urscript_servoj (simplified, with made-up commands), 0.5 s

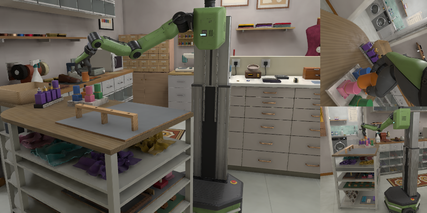R joints 33 52 66 -102 41, 417 -659 1083, -40 -5 -91, 18 -98 -2, 34, tips 16 22 124, 24 71 125, 6 70 125, -10 43 56. Torso joints 825. Base. Camera 1783 251 1260, -92 -31 -24, -31 95 -2
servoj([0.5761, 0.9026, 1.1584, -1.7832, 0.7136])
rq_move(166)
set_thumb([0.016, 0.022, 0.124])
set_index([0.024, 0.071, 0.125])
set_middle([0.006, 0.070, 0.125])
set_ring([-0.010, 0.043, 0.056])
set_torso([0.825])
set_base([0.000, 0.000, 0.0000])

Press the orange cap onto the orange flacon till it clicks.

servoj([0.5758, 0.9008, 1.1620, -1.7857, 0.7145])
rq_move(207)
set_thumb([0.016, 0.034, 0.122])
set_index([0.023, 0.064, 0.124])
set_middle([0.006, 0.066, 0.124])
set_ring([-0.010, 0.043, 0.055])
set_base([0.001, 0.000, -0.1674])
